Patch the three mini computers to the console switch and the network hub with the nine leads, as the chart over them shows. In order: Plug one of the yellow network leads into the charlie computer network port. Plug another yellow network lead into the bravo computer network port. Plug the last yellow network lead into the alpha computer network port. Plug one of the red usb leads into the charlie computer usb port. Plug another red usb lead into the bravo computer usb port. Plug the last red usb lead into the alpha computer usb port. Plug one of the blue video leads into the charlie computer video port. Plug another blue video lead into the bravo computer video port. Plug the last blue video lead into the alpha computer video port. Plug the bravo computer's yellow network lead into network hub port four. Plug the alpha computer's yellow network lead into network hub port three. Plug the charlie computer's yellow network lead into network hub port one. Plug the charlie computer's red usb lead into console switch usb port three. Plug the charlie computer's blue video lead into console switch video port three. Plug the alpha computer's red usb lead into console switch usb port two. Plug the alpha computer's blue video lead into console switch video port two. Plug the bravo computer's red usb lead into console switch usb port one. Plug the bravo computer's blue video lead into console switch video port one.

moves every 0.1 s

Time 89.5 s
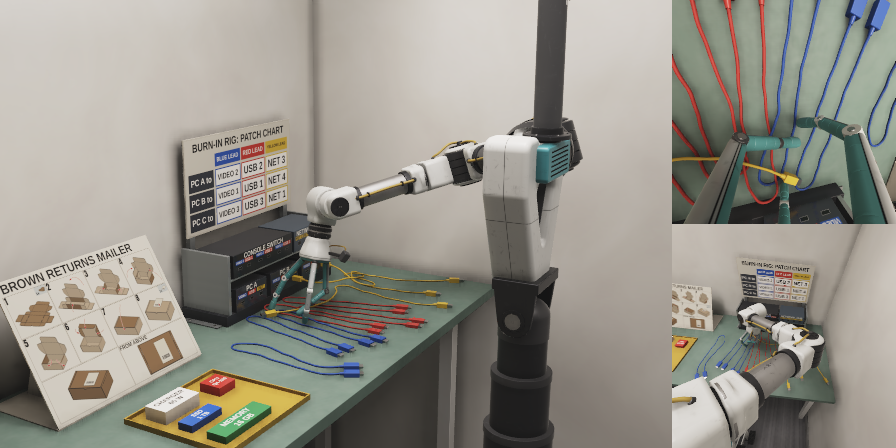C514 R481691763483597482415476453088t500522686i524514700m413551698e582598788

Rm504497502
hold
hold
Rm501499500
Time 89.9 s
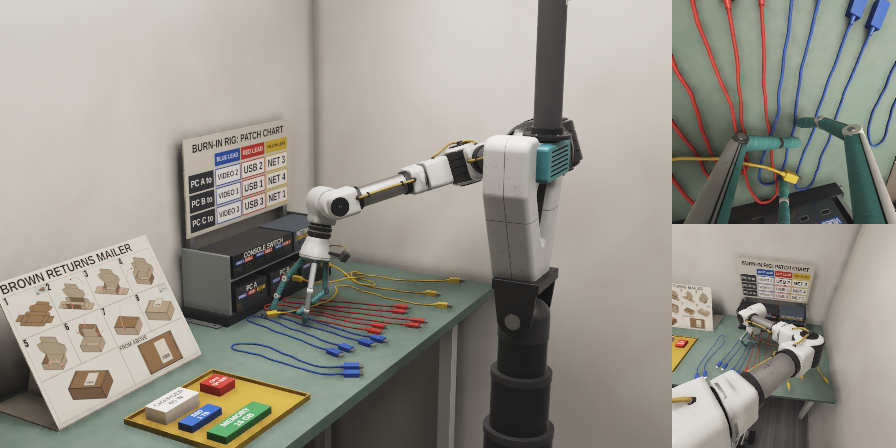C514 R481691763483597482415476453086t500522686i524514700m415549700e582598788

R501496499
R501491499
R501482499502503502500
R501476498504505504500
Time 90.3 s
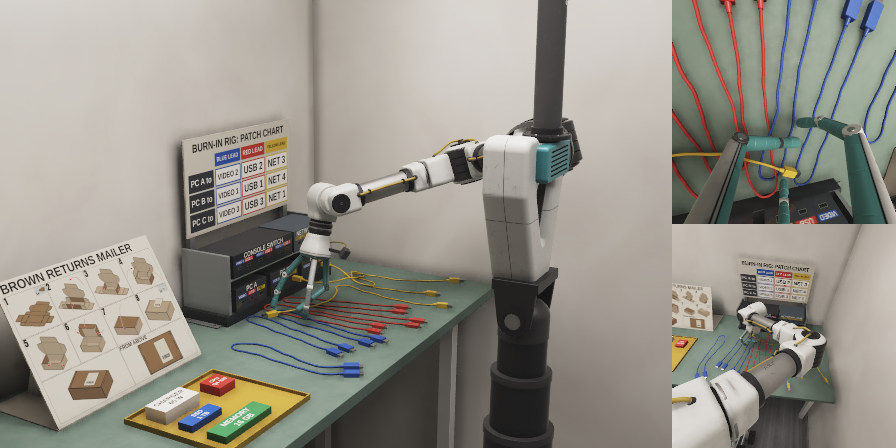C514 R481687764482597483415476454085t500522686i524514700m416548699e583597789

R502473497507509506500
R503474496508511507500
R502479496507509506500e511493505
R501485497
